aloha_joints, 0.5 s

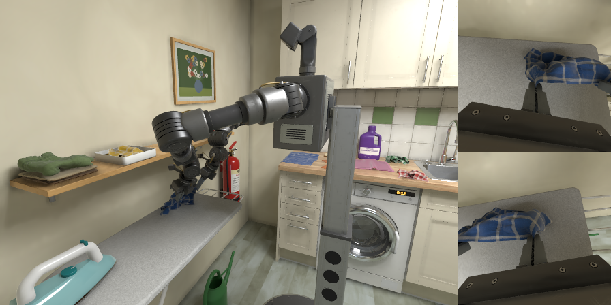R joints 79 -11 -116 78 -56 -38 -10, 548 90 995, 53 13 -84, 14 -99 -6, 2. L joints 75 47 -112 108 -29 -38 -60, 546 256 995, 51 -17 -84, -23 -97 6, 2. Torso joints 947. Base. Camera -136 1072 1451, 44 -87 -23, -89 -45 -1
[1.304, 0.817, -1.950, 1.891, -0.514, -0.658, -1.044, 0.02, 1.376, -0.199, -2.021, 1.356, -0.974, -0.659, -0.181, 0.02, 0.947, 0.000, 0.000, 0.000]

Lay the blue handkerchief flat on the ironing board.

[1.267, 0.782, -1.970, 1.908, -0.654, -0.632, -0.916, 0.00, 1.301, -0.204, -1.999, 1.361, -1.025, -0.579, -0.156, 0.00, 0.947, 0.000, 0.000, 0.000]
